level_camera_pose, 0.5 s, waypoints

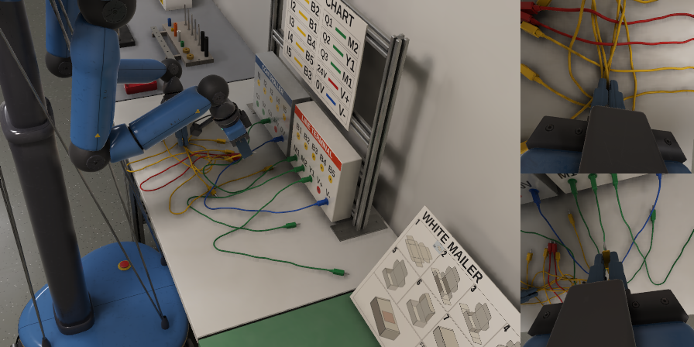R 9 997 1270, 37 92 15, 38 0 -93, 11. L -184 1158 1505, 21 81 -55, -94 0 -35, 5. Base. Camera 1182, 3 65 76, 100 -5 0
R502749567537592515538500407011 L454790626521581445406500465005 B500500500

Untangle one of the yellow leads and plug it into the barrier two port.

R520753577537592515538500407000 L454790626521581445406500465000
